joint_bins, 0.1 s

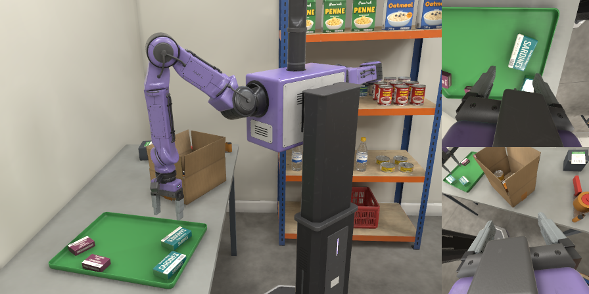R joints 81 89 90 128 -42 -51 -42, 423 -190 299, 21 76 -61, 96 -27 0, 94. L joints 161 42 -58 136 -117 -9 -8, 169 482 123, -3 6 -100, -89 -46 0, 82. Torso joints 826. Base. Camera -874 986 777, 77 -54 -35, -59 -81 -4

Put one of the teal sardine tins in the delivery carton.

128 127 128 127 128 128 128 254 126 127 130 127 129 129 128 222 128 115 128 120
